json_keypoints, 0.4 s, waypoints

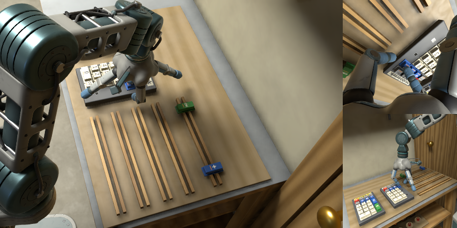R 452 308 58, -4 17 -99, -24 96 17, 30, tips 0 -25 157, 124 0 138, 0 24 156, -124 0 138. Camera 406 -337 865, 14 56 -82, 99 -10 10
{"arm": {"points": [456.7, 288.3, 176.2, 458.2, 284.6, 53.8, 446.5, 332.2, 62.3], "thumb": [0.0, -24.5, 157.1], "index": [124.0, 0.0, 138.1], "middle": [0.0, 24.2, 156.0], "ring": [-124.2, 0.0, 138.0]}}

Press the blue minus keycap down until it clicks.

{"arm": {"points": [477.0, 263.4, 189.6, 478.4, 256.2, 67.1, 466.6, 305.2, 74.7], "thumb": [0.0, -23.9, 157.1], "index": [124.2, 0.0, 138.5], "middle": [0.0, 24.7, 157.8], "ring": [-124.2, 0.0, 138.1]}}
